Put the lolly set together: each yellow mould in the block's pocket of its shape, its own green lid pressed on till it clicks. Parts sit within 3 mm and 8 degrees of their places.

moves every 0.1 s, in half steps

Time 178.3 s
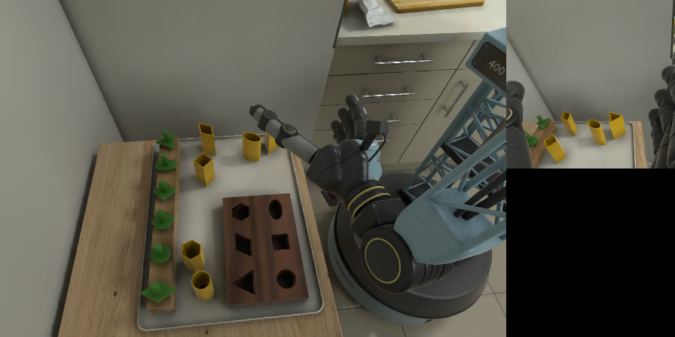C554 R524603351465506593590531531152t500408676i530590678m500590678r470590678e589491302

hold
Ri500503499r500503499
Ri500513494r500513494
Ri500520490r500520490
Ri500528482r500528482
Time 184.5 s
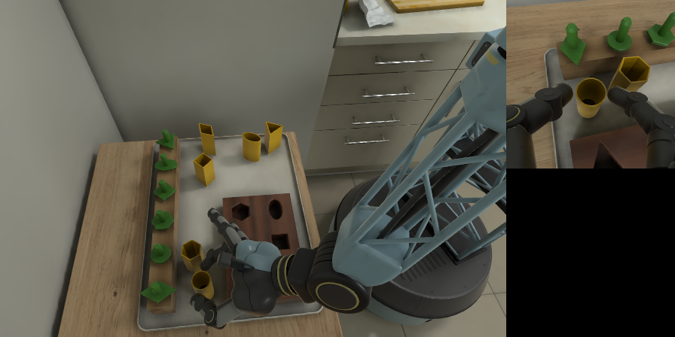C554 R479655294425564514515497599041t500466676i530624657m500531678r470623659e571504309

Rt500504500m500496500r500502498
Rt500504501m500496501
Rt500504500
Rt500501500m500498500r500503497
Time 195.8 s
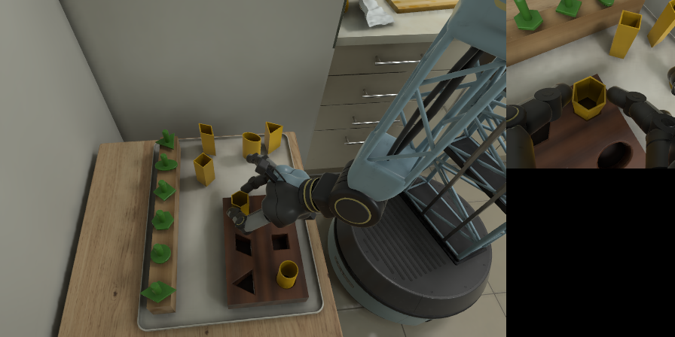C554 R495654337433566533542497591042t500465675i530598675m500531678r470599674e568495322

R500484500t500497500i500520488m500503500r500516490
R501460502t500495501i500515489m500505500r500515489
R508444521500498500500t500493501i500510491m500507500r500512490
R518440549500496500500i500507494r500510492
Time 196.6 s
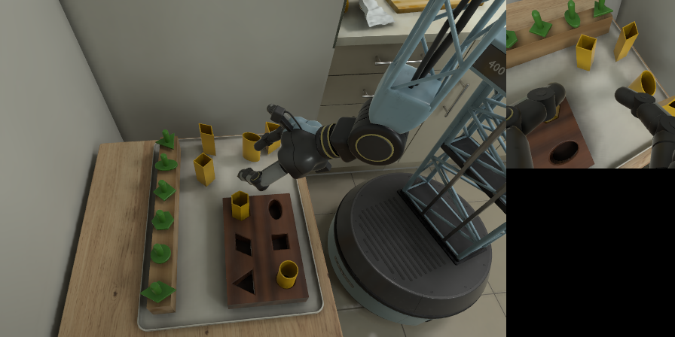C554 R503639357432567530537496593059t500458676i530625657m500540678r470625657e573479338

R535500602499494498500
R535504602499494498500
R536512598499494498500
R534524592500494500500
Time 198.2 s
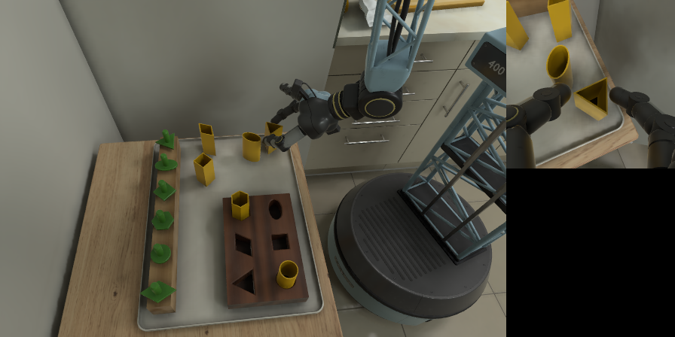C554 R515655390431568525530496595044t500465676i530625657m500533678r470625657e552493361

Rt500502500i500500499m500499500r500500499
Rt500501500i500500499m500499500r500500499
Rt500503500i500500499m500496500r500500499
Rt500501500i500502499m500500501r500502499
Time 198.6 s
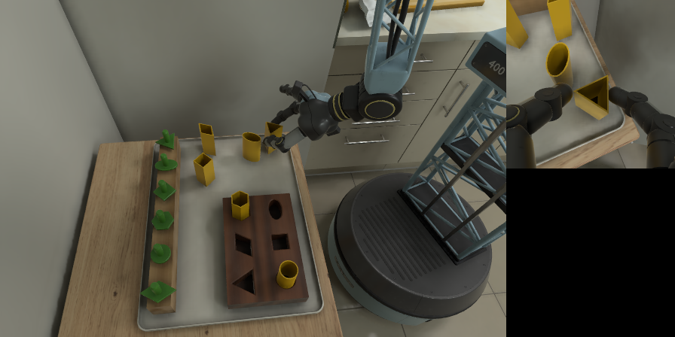C554 R515655390431568525530496595041t500466676i530623657m500531678r470623657e552494361

Rm500499500
R500500500t500504499i500498502m500496499r500498502
Rt500506499i500493506m500491498r500493506
Rt500506499i500490508r500490508
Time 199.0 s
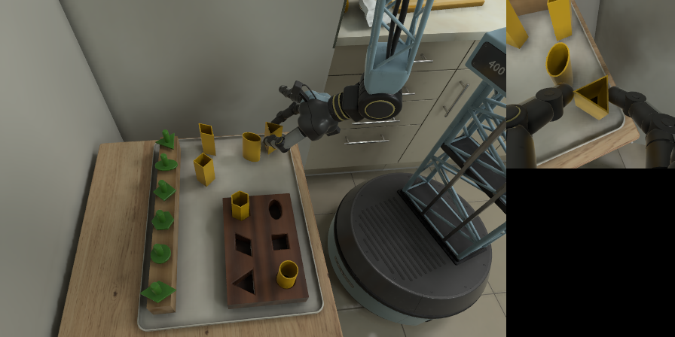C554 R515655390431568525530496595037t500468675i530620661m500529678r470620661e552494361

Rt500506499i500492506m500492498r500492506
Ri500494504r500494504
Rt500505499m500493498
Rt500504499i500502498m500494498r500502498
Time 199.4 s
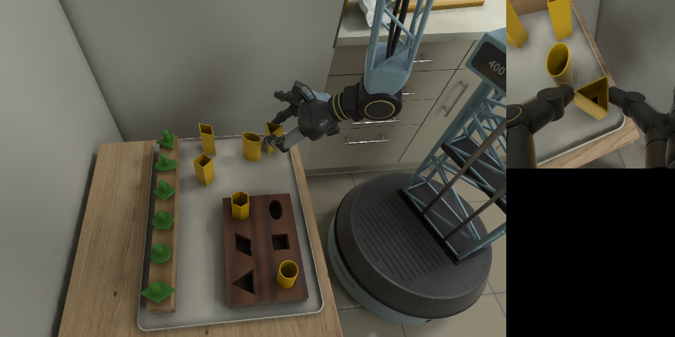C554 R515655390431568525530496595036t500469676i530606672m500528678r470606672e552494361

Ri500506496m500495499r500506496
Rt500503499i500508494r500508494
R500496500t500504499i500508494m500494498r500508494
R500476500t500505499i500505497m500492498r500505497
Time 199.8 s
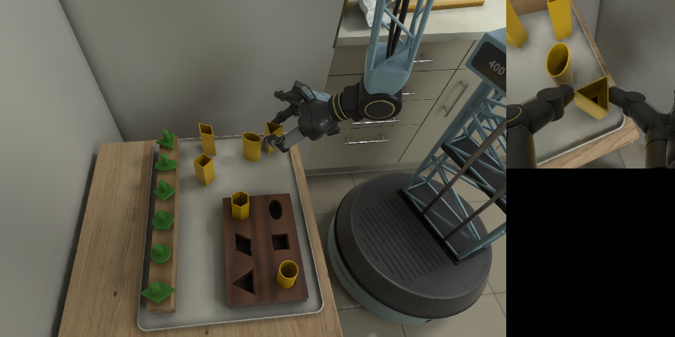C554 R515655390431568525530496595036t500469676i530608670m500529678r470608670e552493361

R499450496500498500500i500503498m500491498r500503498
R497424486500496500500i500501499r500501499
R495410474500492500500t500506499
R492412454500488500500i500497502r500497502
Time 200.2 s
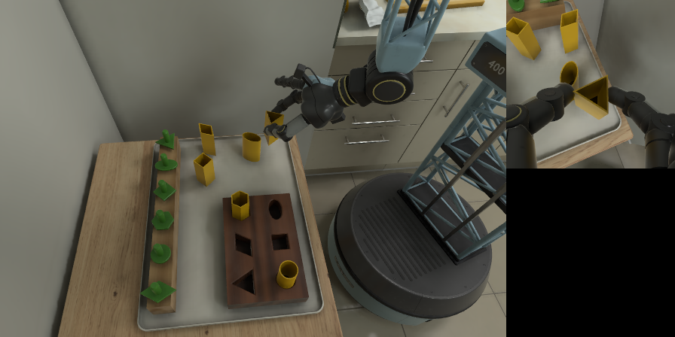C554 R514641387430568523527496596036t500469676i530609669m500528678r470609669e564478362

R487420436500482500500i500495503m500492498r500495503e585424488
R484434421500478500500
R483448413500476500500
R481460409500474500500i500497501r500497502
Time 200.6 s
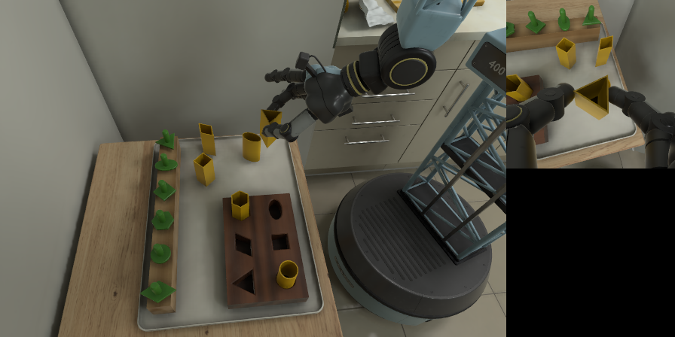C554 R511626370427568512513496599036t500469676i530605672m500528678r470605672e580465359

R479470403500472500500
R479476401500470500500i500497502r500498501
R478482399500470500500i500495502r500500499
R480488399497470499500
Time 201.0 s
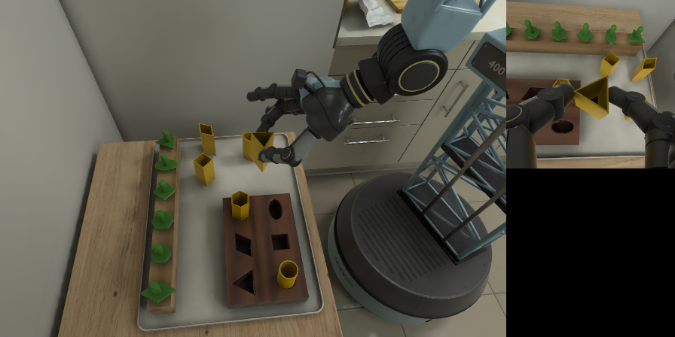C554 R506621349426568497491495600036t500469676i530601674m500528678r470602674e586461356

R479492397497470499500i500498501r500498501
R478496399498470501500i500496501r500495503
R478502399498470501500e487512483
R477506398498470501500e483516483
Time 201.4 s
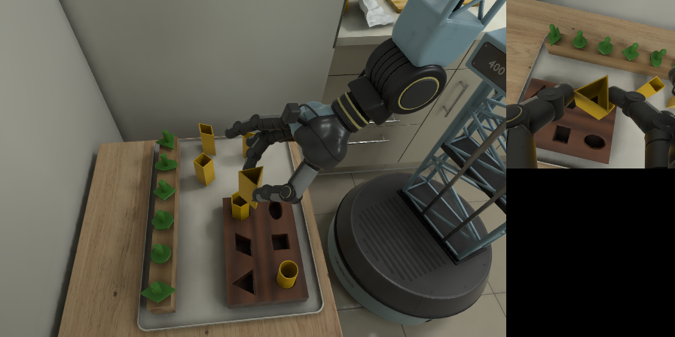C554 R502620326429568481470496595036t500469676i530595676m500528678r470599675e585463353

R478510399500470500500e474522488
R479518401500472500500e464528490
R480530405497472499500e455536489
R481548413497474499500e445550484
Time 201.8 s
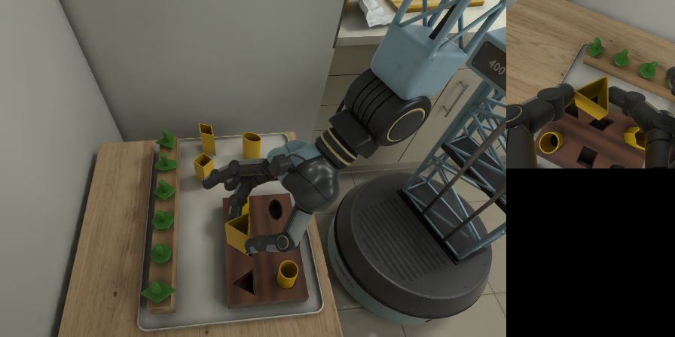C554 R497624304435568467451496587036t500469676i530594676m500528678r470597676e579468349

R483562430498478501500e440560482
R490562455498486501500e445556484
R497554480
R500532496
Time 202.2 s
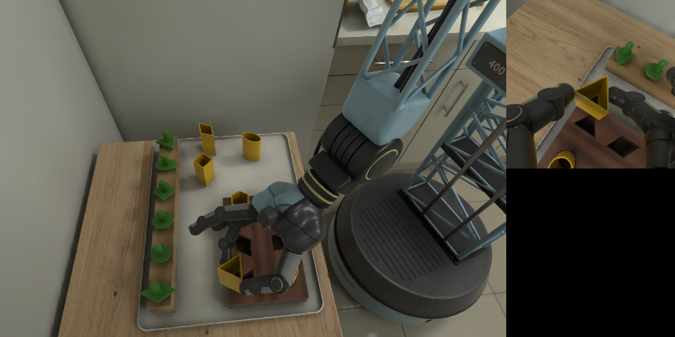C554 R495636293439568460442496581036t500469676i530594676m500528678r470597676e568479345

hold
hold
R501500502500498500500
hold
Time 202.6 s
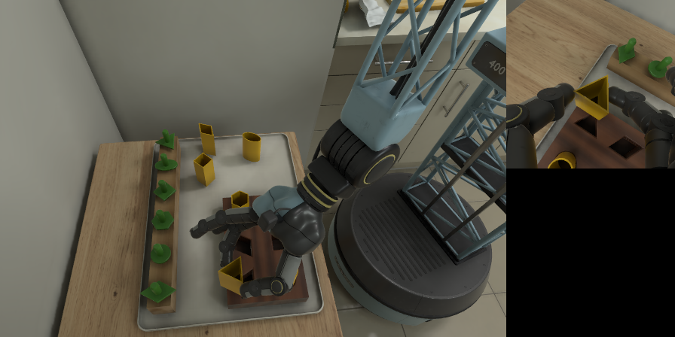C554 R495638293439568459442496581036t500469676i530594676m500528678r470597676e567481345

hold
R517506511500502500500
R533516520502502499500
R530534519
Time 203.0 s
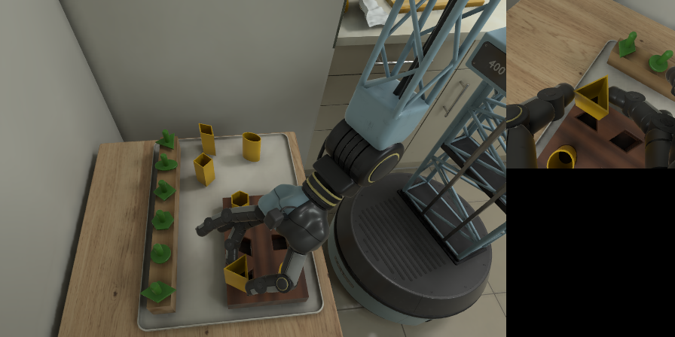C554 R498639295439568460442496581036t500469676i530594676m500528678r470597676e567481344

R514550510
R504552505
R501544502
R502536499
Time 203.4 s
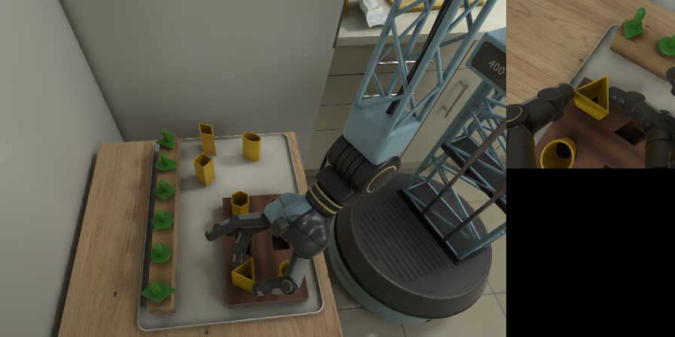C554 R500649297439568460442495581036t500469676i530594676m500528678r470597676e561489342

R500536500
R500522500
hold
hold
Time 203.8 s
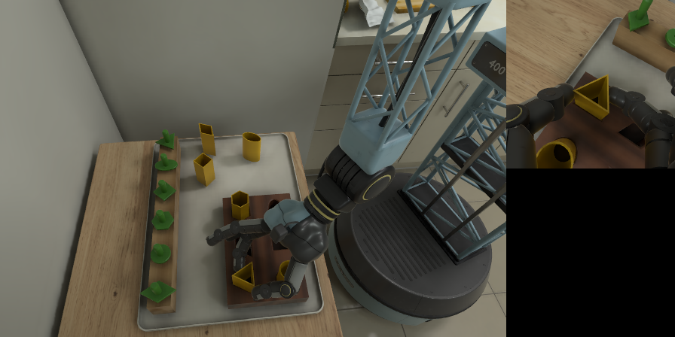C554 R500654297439568460442496581036t500469676i530594676m500528678r470597676e558493341

hold
Rt500504499m500494499
R501500502t500501500m500498500
Rt500499500m500501500
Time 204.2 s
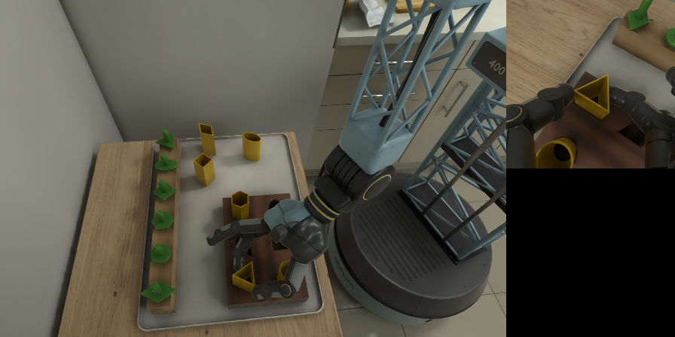C554 R500654297439568460442496581037t500469676i530594676m500529678r470597676e559493341

R500500500
Rt500499500
Rt500499500m500501500
Rt500496500i500502499m500503500r500502499
Rt500493500i500511495m500507500r500510494
Rt500494500i500520489m500506500r500515491
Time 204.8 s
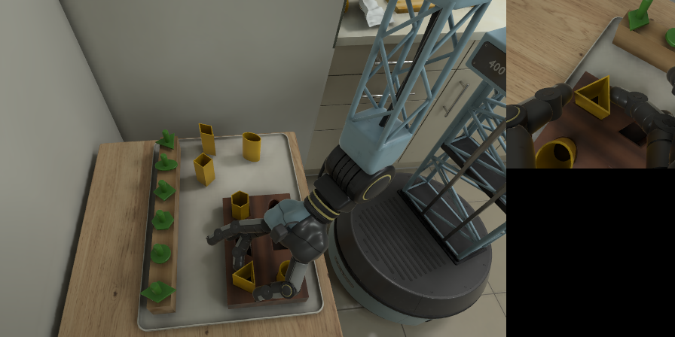C554 R500654297439568460442496581044t500465676i530597675m500533678r470600675e559493341

R500486500t500499500m500502500r500516490
R500462500t500499500i500516490m500501500r500515489e527466503
R496438512500504500500i500512492r500513490
R491424533501512497500i500510492r500510492
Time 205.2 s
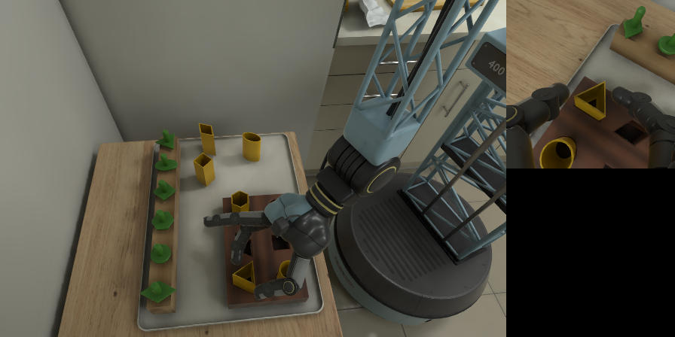C554 R500647298438568461443496582050t500462676i530619662m500536678r470618662e563486342

R483430559501518497500
R478448579501524497500i500504496
R472466591499528498500r500501499
R469478597499530498500
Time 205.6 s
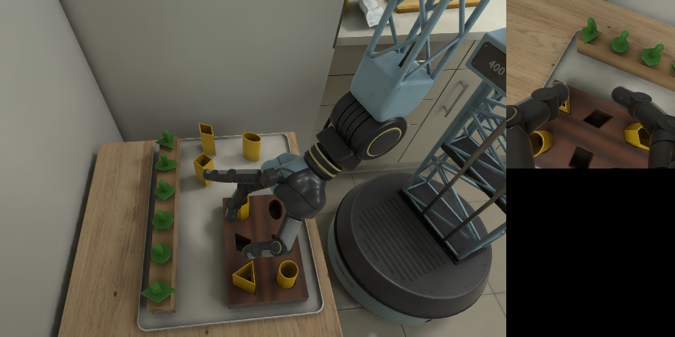C554 R495635313434569471457496590051t500462676i530621661m500536678r470624657e571475350

R469488601501530497500i500503497e509486512
R468494599501532497500e505492507
R468496597502532499500e501498508
R467498602502532499500i500503497e497500510
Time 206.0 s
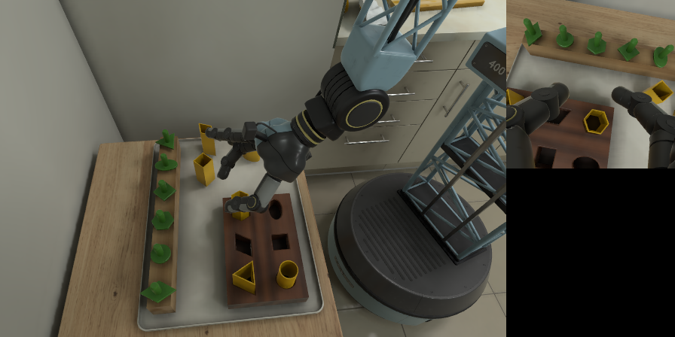C554 R489633336430570487479497598051t500462676i530620661m500536678r470623658e571473354

R469500601501532497500e496502508
R468502599501532497500i500503497e493504505
R470502598501530497500i500503497
R468504599501530497500i500503497
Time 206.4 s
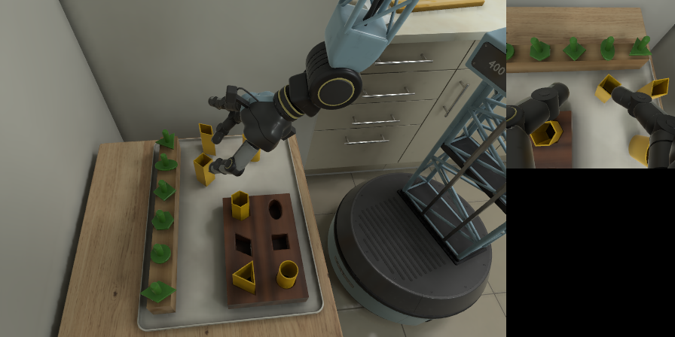C554 R482633358431572503502497600051t500462676i530618663m500536678r470623658e570474357

R468510599502532499500i500503497
R469516596504532499500
R470528592503530497500
R472544585501526497500i500506495
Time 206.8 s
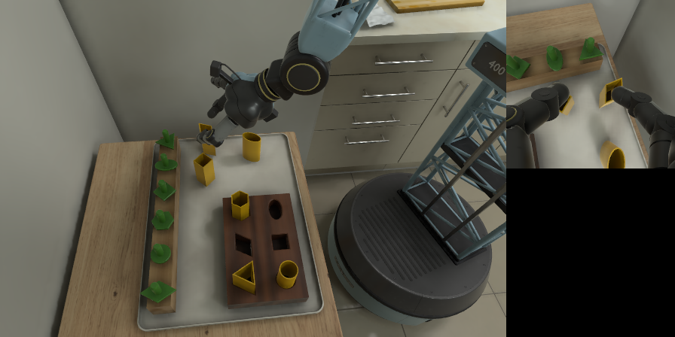C554 R476637379434573519524496597051t500462676i530616665m500536678r470623658e565479358

R479556565502520499500i500506495e455552493
R488556536502512499500e460550489
R496540512500506500500i500505496e473536491
R501518504i500505496e490516495
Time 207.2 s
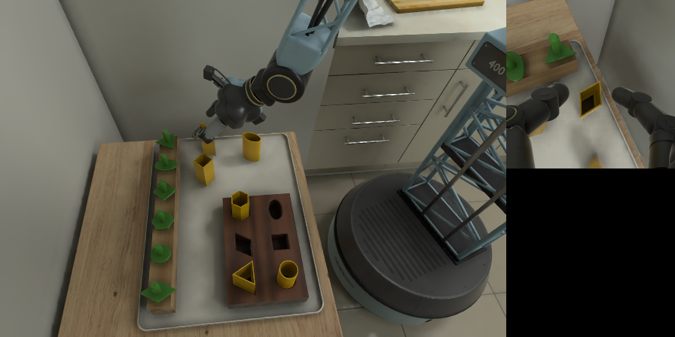C554 R473648389437574526534496594051t500462676i530619662m500536678r470623658e556488358

Ri500505496e499504496
Ri500504496
hold
R500510500t500504500m500496500
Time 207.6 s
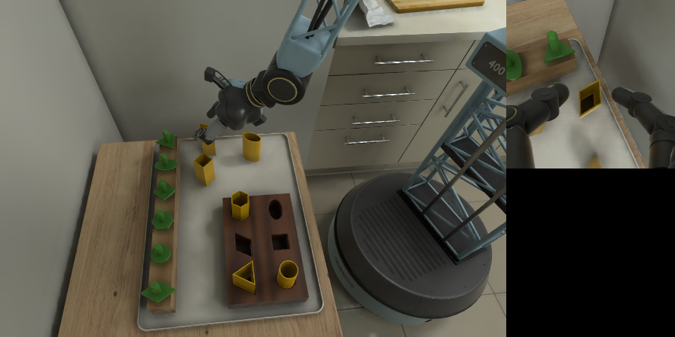C554 R473648389437573526534496594051t500462676i530621660m500536678r470623658e556489357

R500526500t500507500m500493500
R500536500500502500500t500510500m500490500
R500534500t500504500m500497500
R499520498t500505499i500503497m500493498r500500499
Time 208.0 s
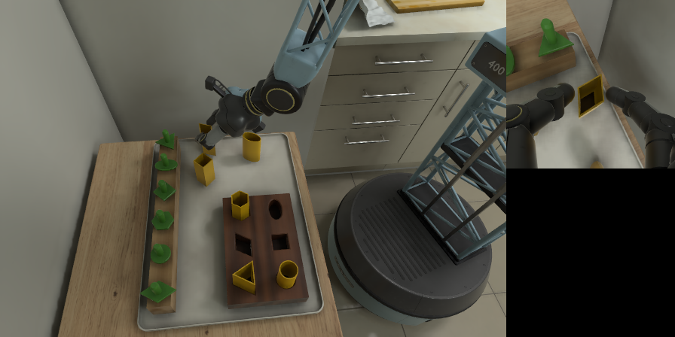C554 R473654389437573526535496594035t500469676i530620661m500528678r470623658e553494357

R502508499t500501500i500504496m500498500r500501498
Rt500505500m500495500
Ri500505495
Rt500501500m500498500
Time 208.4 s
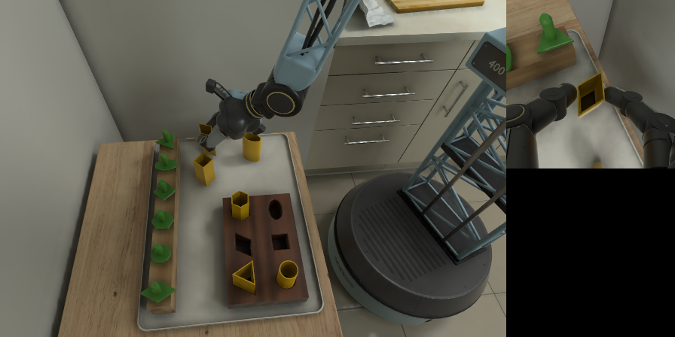C554 R473655389437573526535496594029t500472676i530619662m500525678r470619662e552495357

Rt500505498i500503497m500491497r500503497
R500500500t500510496i500499501m500484494r500499501
Rt500511496i500495504m500483494r500495504
Ri500494505r500494505
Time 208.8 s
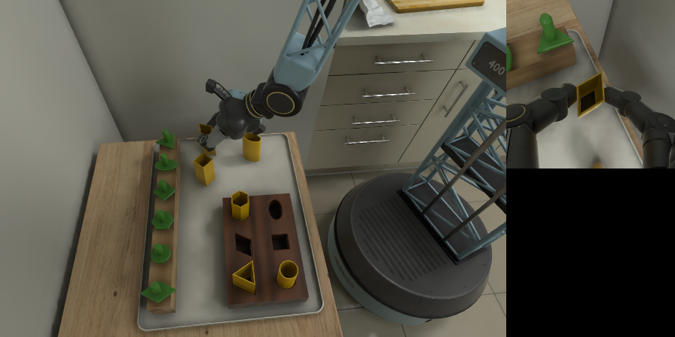C554 R473655389437573526535496594026t500474675i530617664m500523677r470617664e552495357

R500488500t500512497i500493505m500482494r500493505
R500464500t500512496i500494504m500481493r500494504
R503440490
R508422476500502500500
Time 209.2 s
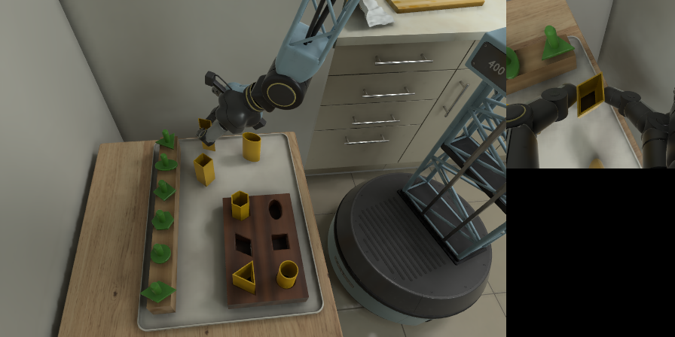C554 R473648388437573526535496594025t500474675i530606672m500523677r470606672e556489357

R512420457
R518430438502504499500i500503498r500503498
R521446424502506499500e560462437
R524460410502506499500e550470456
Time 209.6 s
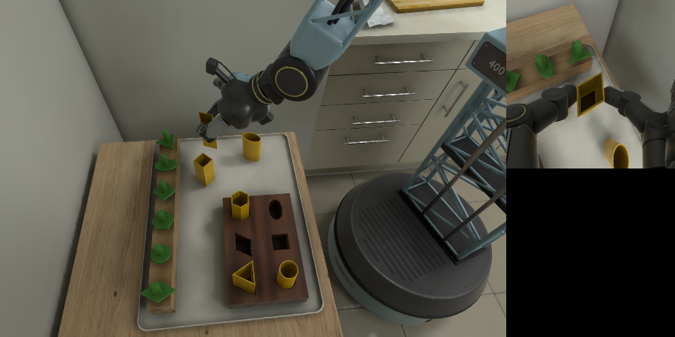C554 R476633376438573528537496593025t500474675i530604673m500523677r470604673e569478346

R527472407500506500500e545480454
R529482404500508500500e545492432
R529490400502508499500
R529496400502506499500
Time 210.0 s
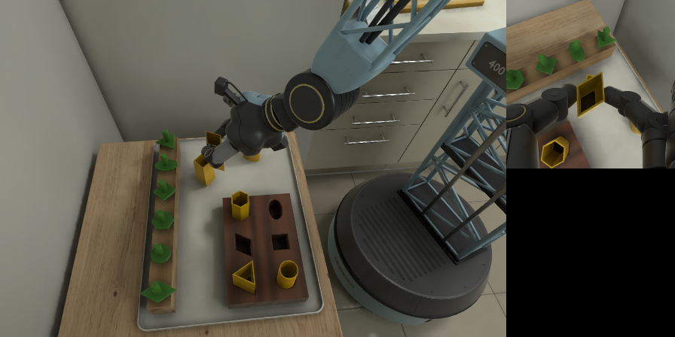C554 R482629355439573531542496591025t500474675i530604673m500523677r470604673e579476333

R530500402500506500500
R528500402500506500500
R528500402500506500500
R527502405500506500500
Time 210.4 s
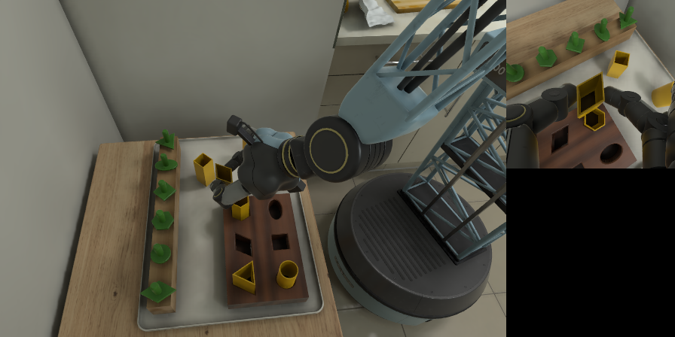C554 R489629334441573534546496589025t500474675i530604673m500523677r470604673e586477322

R525508416500506500500
R518516438
R510518464502502499500
R503510486
